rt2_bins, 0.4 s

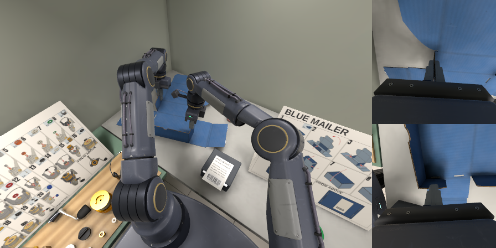R 418 260 90, -13 2 -99, 95 28 -12, 0. L 514 523 52, -21 -5 -98, 30 -96 -1, 2. Base. Head 33 52. Camera 37 43 666, 52 33 -79, 54 -84 0

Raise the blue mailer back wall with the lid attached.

0 128 128 128 128 128 128 254 114 124 140 146 70 125 255 128 128 128 128 128
